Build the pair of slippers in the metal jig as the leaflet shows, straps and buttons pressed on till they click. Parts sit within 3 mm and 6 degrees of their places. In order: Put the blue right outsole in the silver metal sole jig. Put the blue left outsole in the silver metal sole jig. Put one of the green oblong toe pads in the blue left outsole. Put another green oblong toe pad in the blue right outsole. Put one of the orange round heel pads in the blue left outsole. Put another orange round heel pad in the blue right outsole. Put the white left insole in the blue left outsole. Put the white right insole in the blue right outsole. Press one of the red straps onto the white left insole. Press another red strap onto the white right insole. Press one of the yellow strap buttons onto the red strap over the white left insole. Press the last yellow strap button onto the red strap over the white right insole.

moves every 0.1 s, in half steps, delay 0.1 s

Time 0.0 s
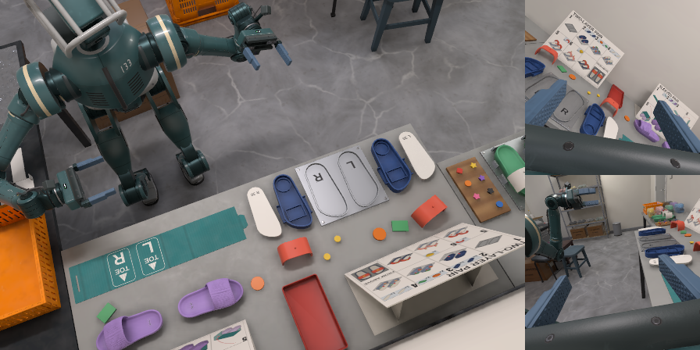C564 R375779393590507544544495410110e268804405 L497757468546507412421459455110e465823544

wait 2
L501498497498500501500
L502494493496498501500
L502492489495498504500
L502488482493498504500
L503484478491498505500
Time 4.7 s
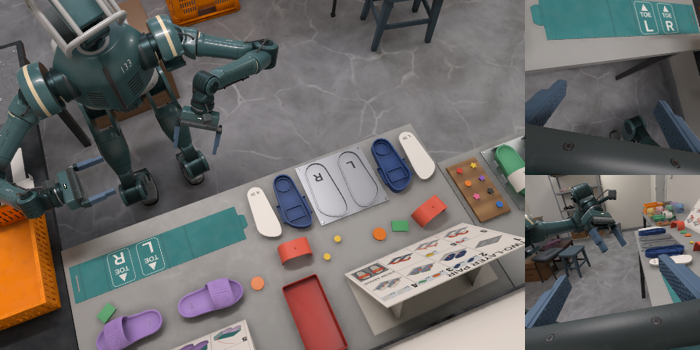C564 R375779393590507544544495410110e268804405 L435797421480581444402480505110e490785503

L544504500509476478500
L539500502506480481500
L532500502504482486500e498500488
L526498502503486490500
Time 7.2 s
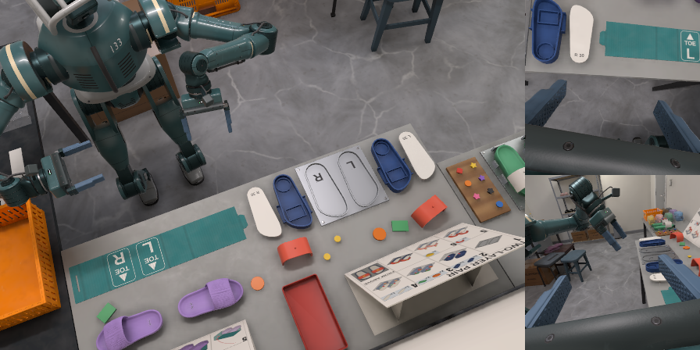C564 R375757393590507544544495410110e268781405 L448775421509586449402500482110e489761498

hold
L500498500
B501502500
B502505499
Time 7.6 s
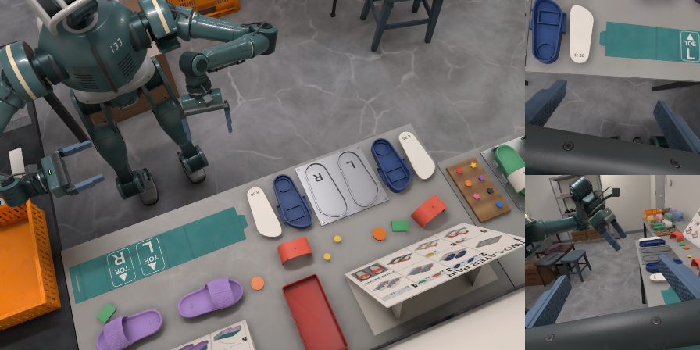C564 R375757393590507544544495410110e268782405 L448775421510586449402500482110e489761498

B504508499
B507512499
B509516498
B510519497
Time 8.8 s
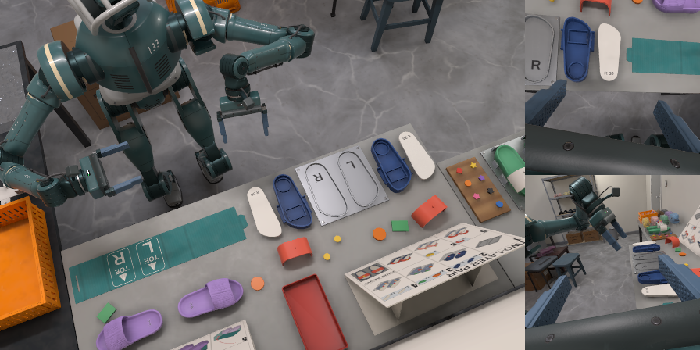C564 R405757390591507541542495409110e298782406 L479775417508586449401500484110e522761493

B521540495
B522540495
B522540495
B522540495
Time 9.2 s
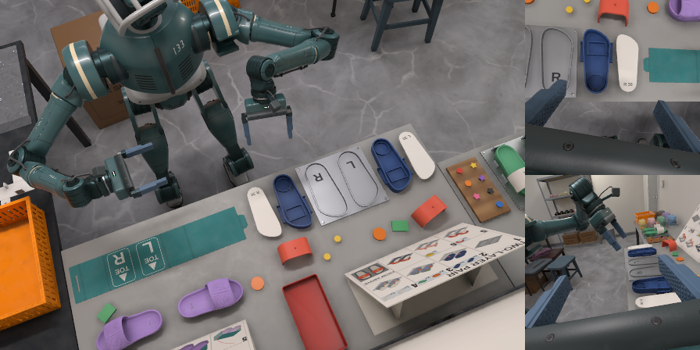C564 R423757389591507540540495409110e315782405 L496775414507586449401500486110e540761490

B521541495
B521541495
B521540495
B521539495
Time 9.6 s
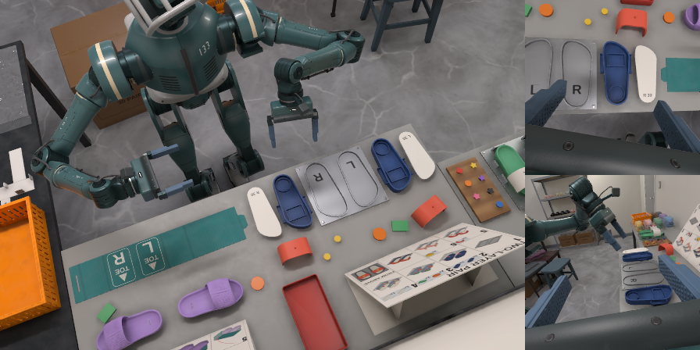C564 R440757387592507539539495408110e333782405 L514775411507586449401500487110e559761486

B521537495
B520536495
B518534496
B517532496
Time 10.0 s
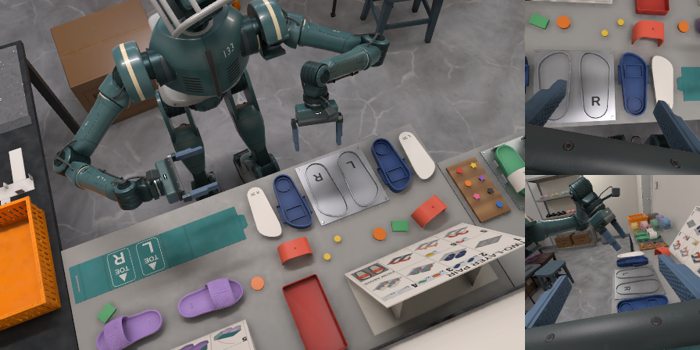C564 R456757384592507537538495408110e349782404 L530775408506586449401500489110e576761482

B515530496
B514527497
B513524497
B512521497
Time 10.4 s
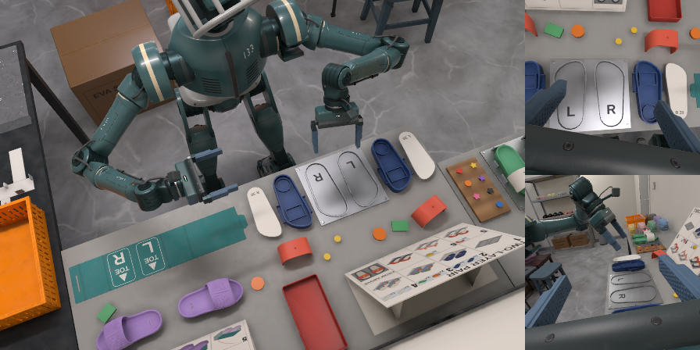C564 R468757383593507537537495407110e361782404 L542775406505586449401500489110e589761479

B510518498
B508515499
B506511499
B504508499
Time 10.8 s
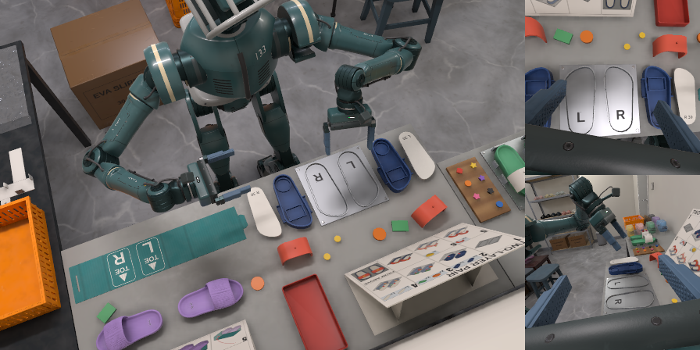C564 R475757382593507536536495407110e368782403 L549775404505586449401500490110e596761478

hold
hold
hold
hold
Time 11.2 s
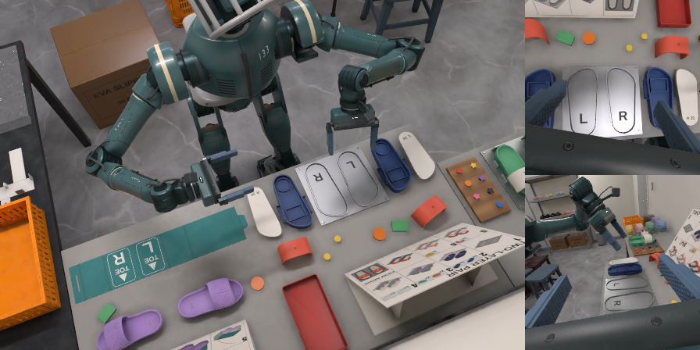C564 R475757382593507536536495407110e369782403 L550775404505586449400500490110e597761477

hold
R513518500498500505460 L500500500500500500496
R525540498496500512460
R541562497493502522460
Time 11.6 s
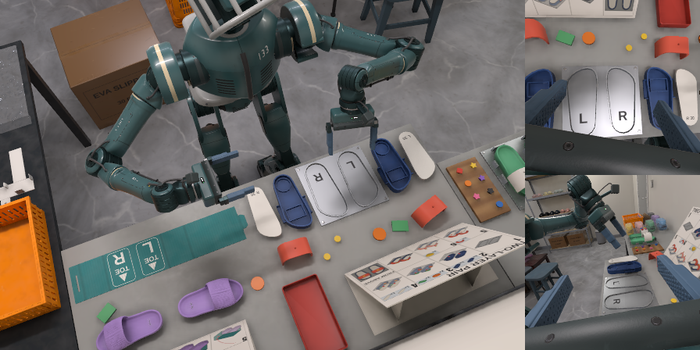C564 R478760382593511536537495407097e370782402 L550775404505586449400500490106e597761477

R549576496491502530460
R554584496489502535464
R552584497488502538500
R550580498488502538500
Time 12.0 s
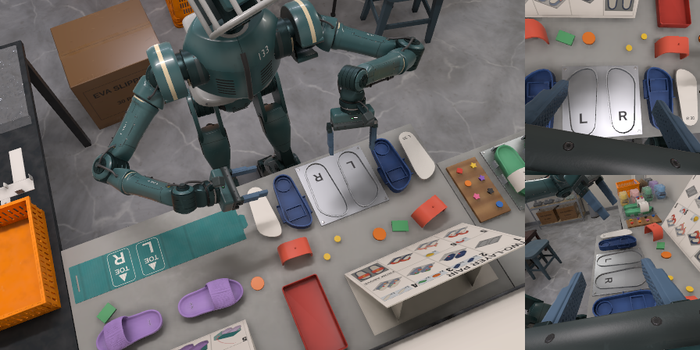C564 R488777381587535533537497407061e378781396 L550775404505586449401500490106e597761477

R547576496487502536500
R547574496486502539500
R547574496486502539500
R547574496487502536500
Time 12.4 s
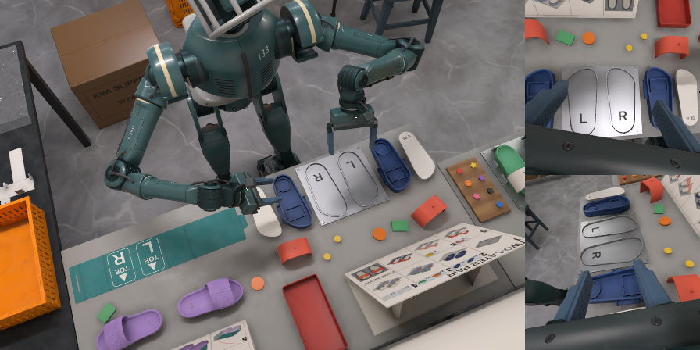C564 R498793380575560528537498407052e389778390 L550775404505586449401500490106e597761477

R547578496487502536500
R549582496488504538500
R549586496487504536500
R543584496488502532500
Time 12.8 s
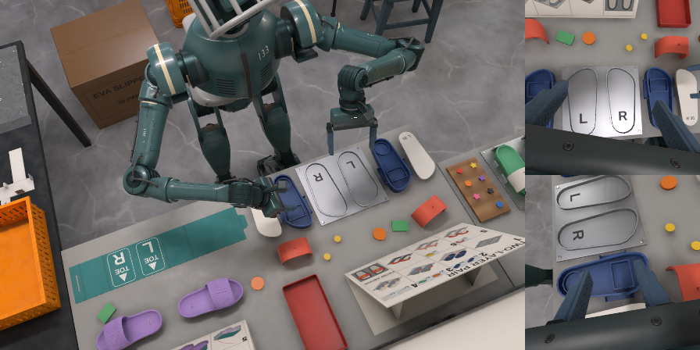C564 R509810380556580521536500407052e406777385 L550775404505586449401500490106e597761477

R535572497492502526500
R523558499495502516500
R510540499497500510500
R502522499497500503500
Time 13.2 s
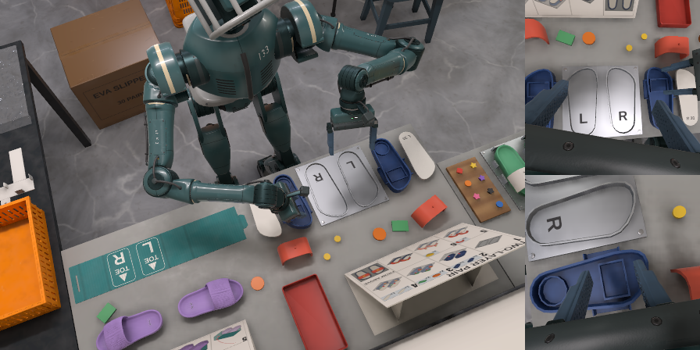C564 R514823379545588517535500406052e416778385 L550775404505586449400500490106e597761477

hold
hold
hold
R497516503
R495532504
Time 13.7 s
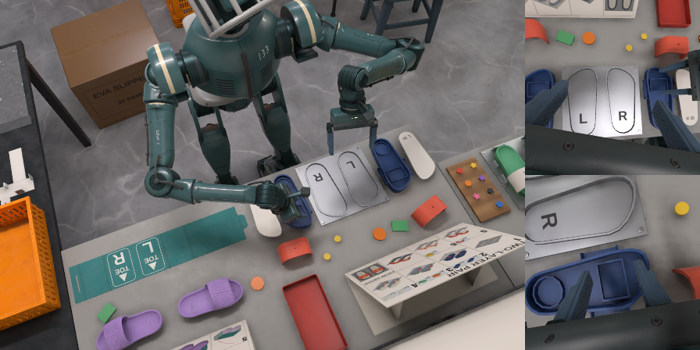C564 R514824379545588516535500406052e416779385 L550775404505586449400500490106e597761477

R494538506501502502500
R495532504
R497528503
R498524501
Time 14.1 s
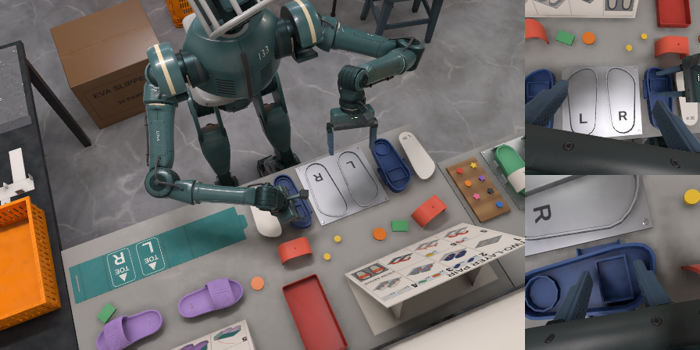C564 R513831380544588516534500406052e415782386 L550775404505586449400500490106e597761477

hold
hold
R500500500
hold
R500500500500500500484
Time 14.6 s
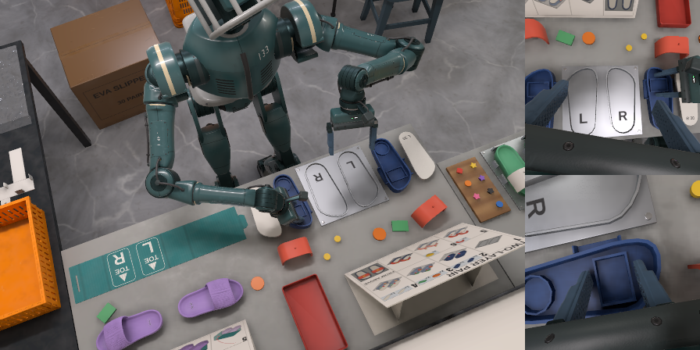C564 R512833380544588516534500406052e415782386 L550775404505586449400500490106e597761477

R500500500
hold
hold
hold
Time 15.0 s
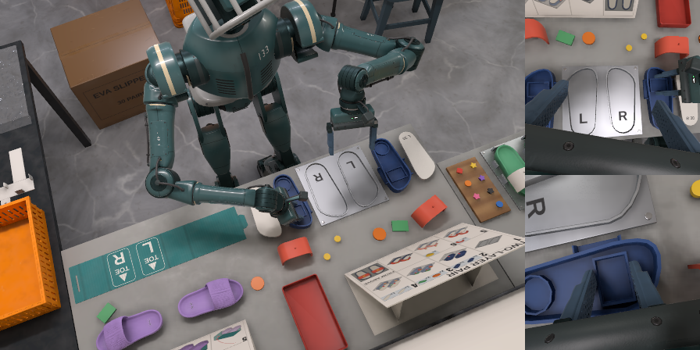C564 R512833380544588516534500406042e415782386 L550775404505586449400500490106e597761477

R500500500500500500494
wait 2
R500482500 L516512499500498500500
R503464501 L534528495500496500500
R515448506 L555544494502494499500
R530444513 L566556494503492501500
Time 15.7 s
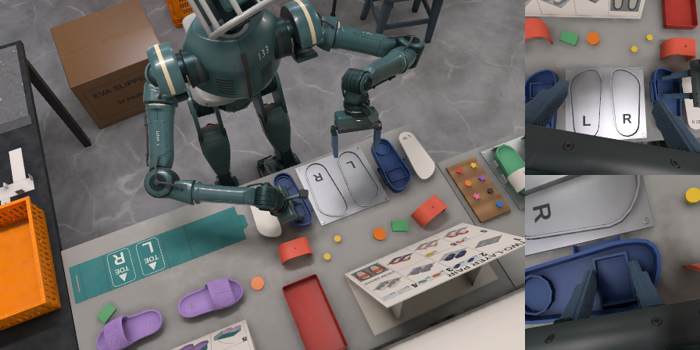C564 R513827381544588516534500406042e415780385 L556780403507586449401500488106e598763483

R556458521 L577566497503490501500
R577480529 L581572502502488499500
R588498534 L582574510504488499500
R587504532 L578574518504488501500
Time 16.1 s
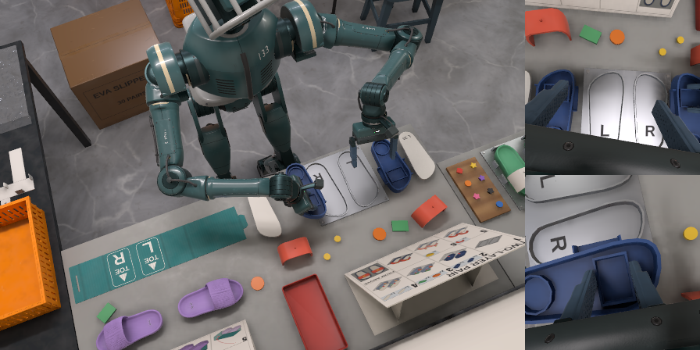C564 R528822386544588516534501406042e429777386 L572795403510587452402500480106e600765495

R575512529499498498500 L574572532503486501500
R561518524 L569572542502486499500
R537522515 L562572551502488499500
R517522507 L554570553503490501500
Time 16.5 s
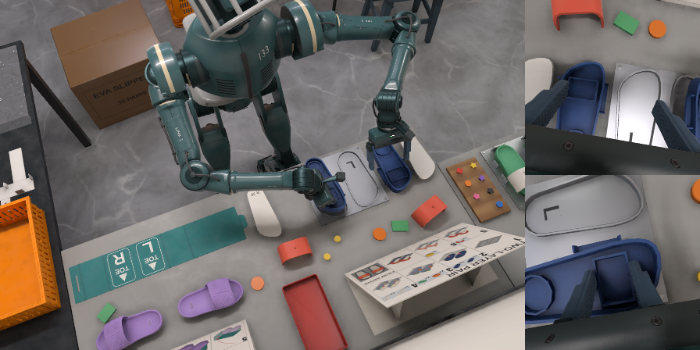C564 R541825391544588517535500406042e442778389 L587810411514588455404500471106e599762508

R504516501 L545568550503490501500
L534562539502492499500
L518550521
L508536510500498500500
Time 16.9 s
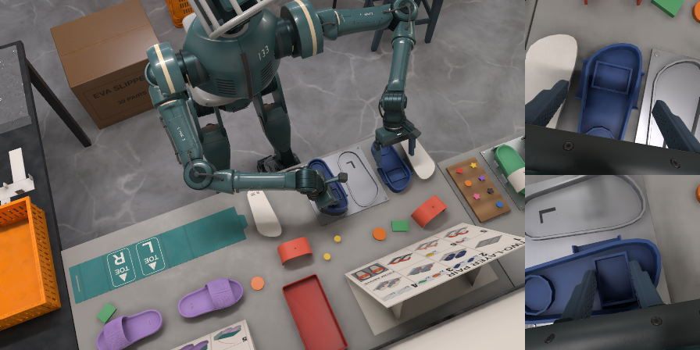C564 R541827391545588517535500406042e442779390 L594823419516589457406500466106e598759515

L503518503
L500506500
hold
R500500500
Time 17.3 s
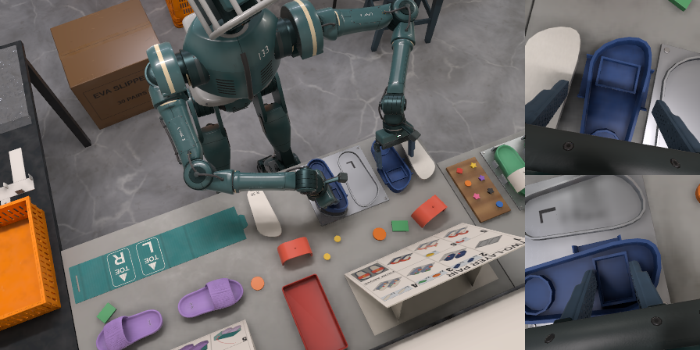C564 R541827391545588517535500406042e442779390 L594825419516589457406500465106e598759515

L500500500
R500506500500502500500 L499510498
R497512499 L499520496
R497516499502502499500 L497526497
R499516498 L497524497
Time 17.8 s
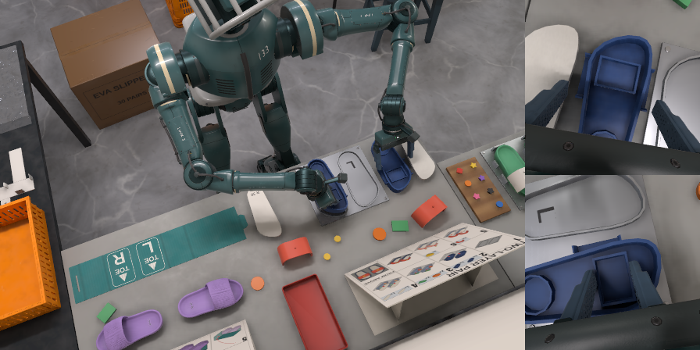C564 R541829391545588516534500406042e442780390 L594828419516589457406500465106e598761514

R500512500 L497520497502502499500
R500510500 L497520497
L499516498
L500512500
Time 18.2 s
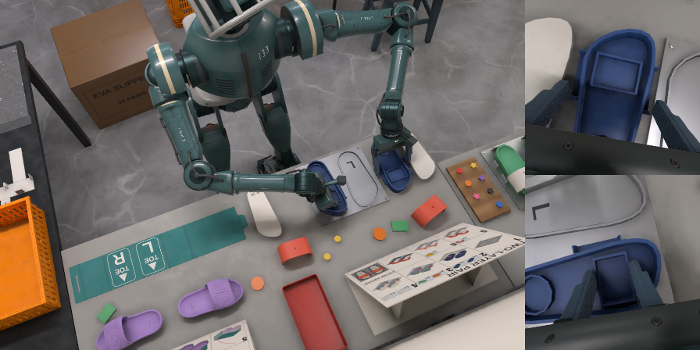C564 R541831391545588517534501406042e442781391 L593832418516589458406500466106e598763513

L500506500
L498504501
hold
hold
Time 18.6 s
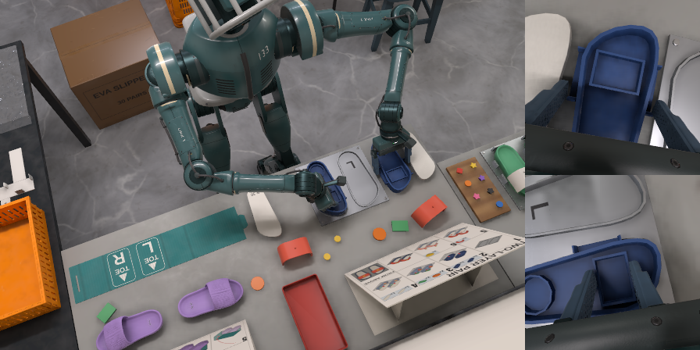C564 R541831391545588517534501406042e442781391 L593834418516589457406500466106e598763513

R500500500500500500510 L500498500500500500489
R500500500500500500509
hold
hold
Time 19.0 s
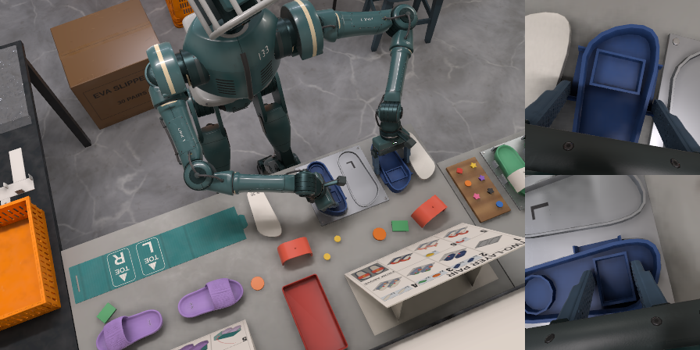C564 R541831391545588517534500406051e442781391 L593834418516589458406500466101e598763513

hold
L500500500500500500494
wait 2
R500480500 L500482500
R496460499500502500500 L497464499
R480442492499508498500 L487446494
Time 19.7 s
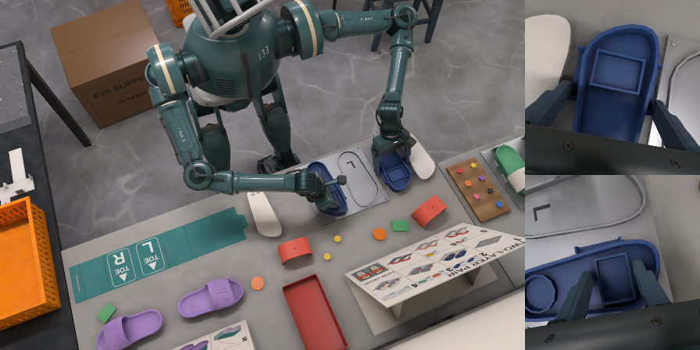C564 R541827391545588516533500406051e441779390 L593830418516589457406500466101e598762513

R459440480499516498500 L471444489
R433452466500524500500 L444458479500498500500
R414468458500528500500 L423484471e503528454
R405480452502532499500 L412500466
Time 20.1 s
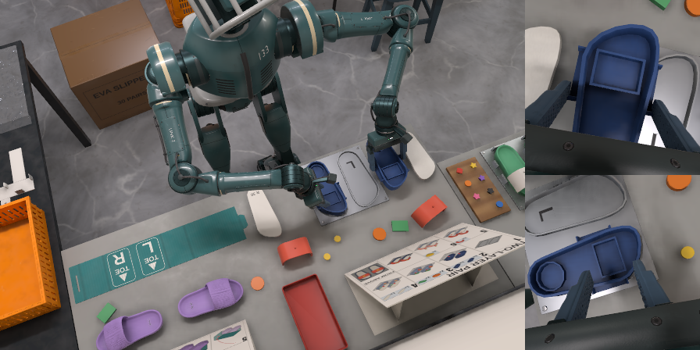C564 R528817385548587508518500402051e428775385 L583822415516589458406500465101e599765508

R402486449502534499500 L412506466
R403490451502536499500 L423514471
R405490452500538500500 L437518477
R409490455500538500500 L461524486
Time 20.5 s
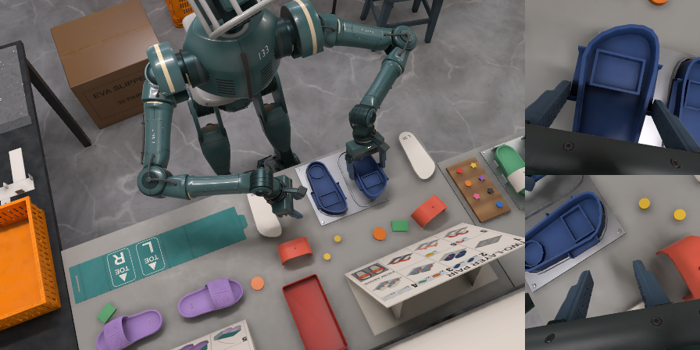C564 R508815374549587496492500400051e407774384 L567824408516589458406501465101e598774496

R413492456500538500500 L481524494
R415492455500536500500 L494516500
R416492457500536500500
R416490457500538500500 L500500500
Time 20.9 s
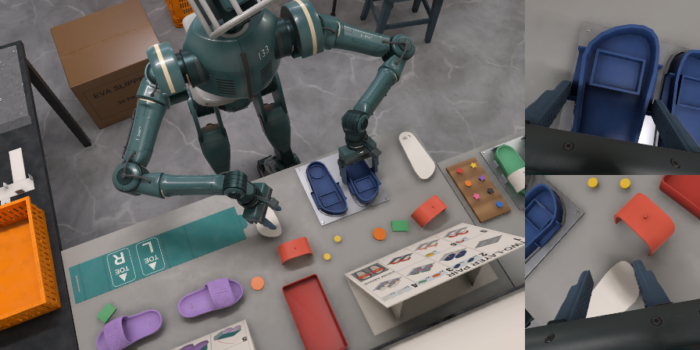C564 R492813366547587485469500405051e395773386 L564828408516589458406500465101e597776494

R416490457500538500500
R418492458500536500500
R416492459500538500500e443482524
R418490458499538498500e447478524
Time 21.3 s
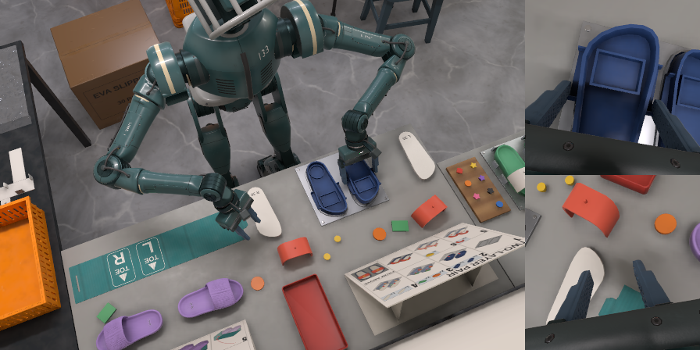C564 R472811357540587471442500419051e378770392 L564828408516589458406500466101e597776494

R417490456499538498500
R415490455500538500500
R413492456500538500500
R412492454500536500500
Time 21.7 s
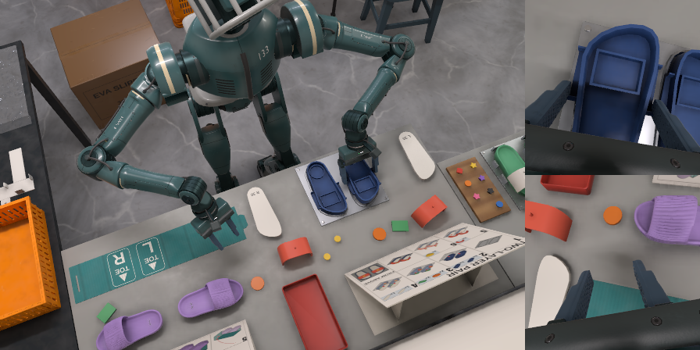C564 R455809347532586461422500438051e369767398 L565828408516589458406500466101e597776494

R408490453500536500500
R405490452500538500500
R403490451498538501500
R400492449498536501500
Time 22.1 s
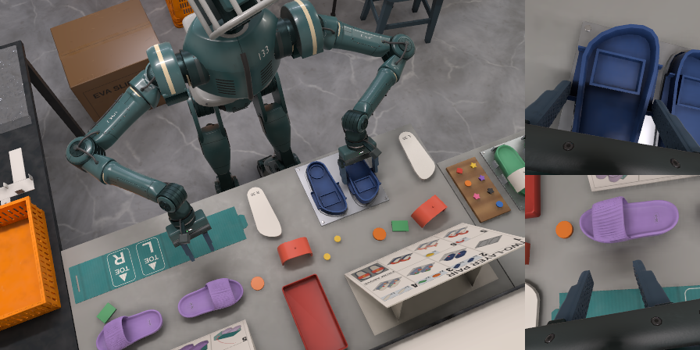C564 R435807337520586453408500461051e361764404 L565828408516589458406500466101e597776494

R402498449500534500500
R410504454500528500500
R426510464500522500500
R454518478498514501500
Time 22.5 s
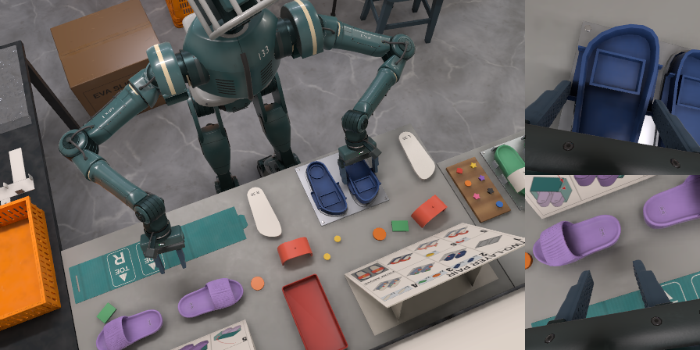C564 R417807328510586450402500480051e357763408 L565828408516589458406500466101e597776494

R477524487498508501500
R492518496
R499506498500502500500
hold
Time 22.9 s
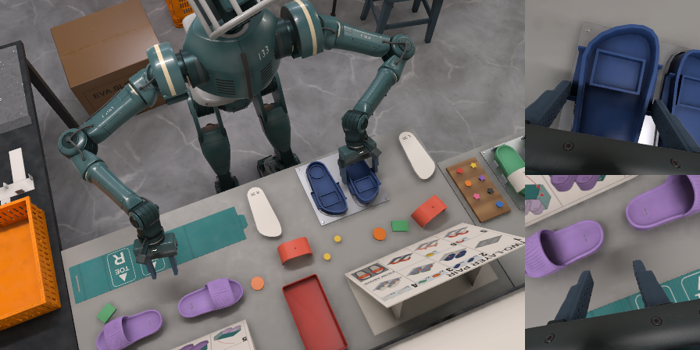C564 R414810327508586449401500484051e357763408 L565828408516589458406500466101e597776494

hold
L501508502499500503500
L503516503
L503520503
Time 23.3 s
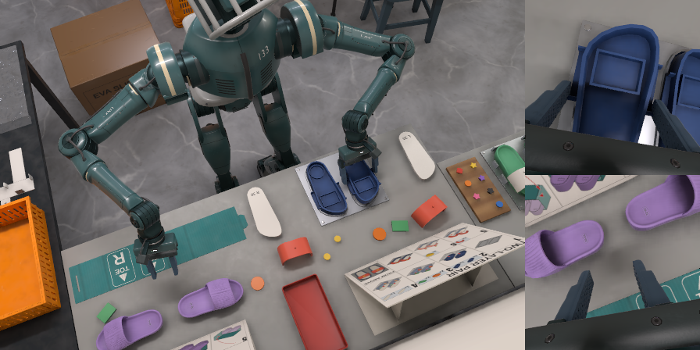C564 R414810327508586449401500484051e357763408 L565829408515589457406499465101e597776494

L501516502
L500512500
L500508500
L500506500
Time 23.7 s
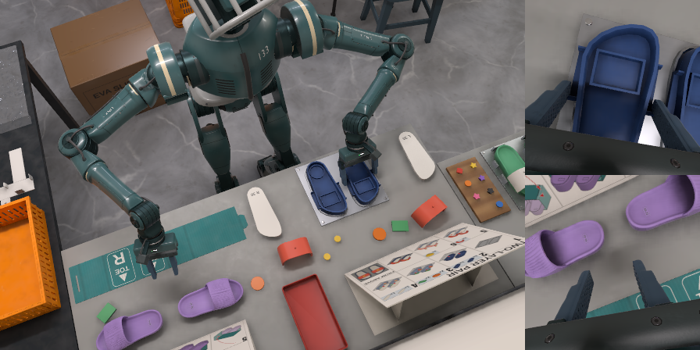C564 R414810327508586449401500484051e357763408 L565832408515589457406499466101e597777495

hold
hold
L500502500499500503510
L500502500499500503508
